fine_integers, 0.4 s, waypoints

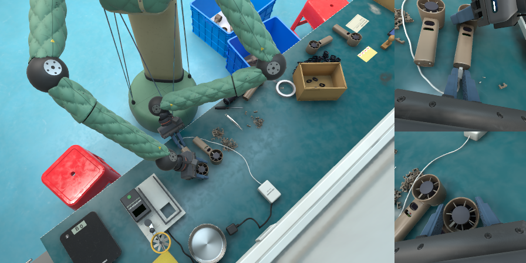R 742 357 38, -6 73 -68, 99 12 4, 59. L 628 240 20, 59 51 -63, 65 -76 0, 11. Camera 1084 362 1221, -40 -4 -91, -8 100 -1
74154,35746,3770,-16087,-18521,-7457,5928,62752,24029,1963,-24303,-9072,-11628,1088

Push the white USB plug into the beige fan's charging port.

74092,35625,3778,-16094,-18524,-7415,4936,63795,24903,2000,-24255,-9065,-11672,0
